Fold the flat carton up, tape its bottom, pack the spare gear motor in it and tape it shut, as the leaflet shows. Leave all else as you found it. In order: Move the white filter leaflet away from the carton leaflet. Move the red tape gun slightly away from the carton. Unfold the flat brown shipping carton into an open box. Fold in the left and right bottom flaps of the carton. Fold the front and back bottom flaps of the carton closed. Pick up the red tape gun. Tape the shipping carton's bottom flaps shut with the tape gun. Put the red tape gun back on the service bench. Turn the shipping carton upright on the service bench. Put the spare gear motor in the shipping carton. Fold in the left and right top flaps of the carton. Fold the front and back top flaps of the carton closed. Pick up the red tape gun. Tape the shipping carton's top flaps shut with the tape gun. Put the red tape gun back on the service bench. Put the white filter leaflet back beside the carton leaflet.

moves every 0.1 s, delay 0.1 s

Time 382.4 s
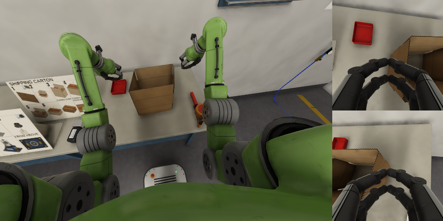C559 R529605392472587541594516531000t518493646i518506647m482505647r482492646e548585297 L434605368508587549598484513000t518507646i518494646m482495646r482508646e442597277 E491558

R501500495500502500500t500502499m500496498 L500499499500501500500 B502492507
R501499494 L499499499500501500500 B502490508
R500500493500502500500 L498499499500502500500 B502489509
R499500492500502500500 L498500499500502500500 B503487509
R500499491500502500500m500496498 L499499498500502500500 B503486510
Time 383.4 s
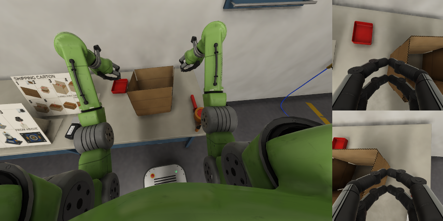C559 R528605385475587543596516524000t518493646i518506646m482505646r482492646e546589291 L431605368511587548598484507000t518507646i518494646m482495646r482508646e439596277 E491558

R499500490500503500500 L498499499501503500500 B504483513
R499500490 L498499499500503500500 B504483513
R499500491499502500500 L498499499 B503484513
R499499491499503500500 L498499500500502500500 B503484513
R498499491 L497499499500502500500 B503485512
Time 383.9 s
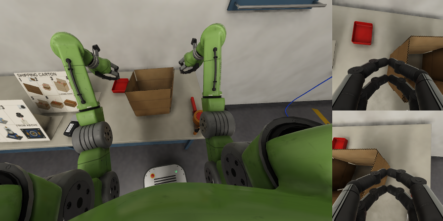C559 R528605381477587544597516519000t518493646i518506646m482505646r482492646e545592288 L430605368513587548599484502000t518507646i518494646m482495646r482508646e438595278 E491558

R498499491500502500500 L497499499500502500500 B503486511
R499500493500502500500 L498499499500502500500 B503487510
R498500493500502500500 L498500499500502500500 B503488509
R499499494 L498500499500502500500 B502489508
R499500494500501500500 L498500499 B502491507
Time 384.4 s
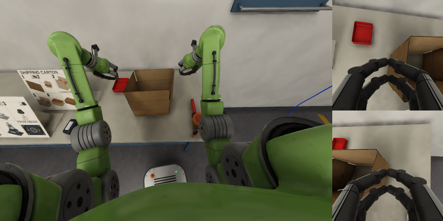C559 R527605378478587545597516515000t518493646i518506646m482505646r482492646e545595286 L429605369515587547599484498000t518507646i518494646m482495646r482508646e437595279 E491558

R499499495500501500500 L498499499501501500500 B502493506
R499499495 L499499499501501500500 B501495504
B500496503
hold
R500499498500501500500
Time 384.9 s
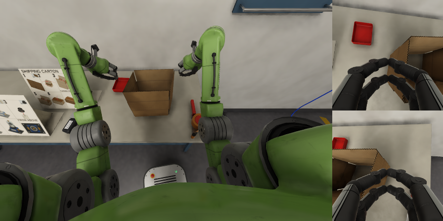C559 R527605376479587545598516514000t518493646i518506646m482505646r482492646e545596285 L428605369516587547599484497000t518507646i518494646m482495646r482508646e437595279 E491558

Ri500497498 L500499498
hold
hold
hold
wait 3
Rm500497498
